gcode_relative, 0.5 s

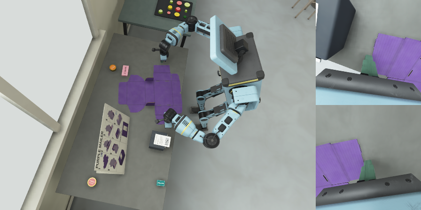R 537 -261 38, 0 0 -100, 2 -100 0, 0. L 529 315 36, 0 0 -100, 1 -100 0, 0. Base. Camera 739 754 1464, -10 -38 -92, -100 3 9

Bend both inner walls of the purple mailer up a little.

T1 G91 G1 X-1.0 Y2.3 Z-18.9 A0.0 B0.0 C0.0 S0.3
T2 G91 G1 X0.8 Y1.8 Z-18.5 A0.0 B0.0 C0.0 S0.4
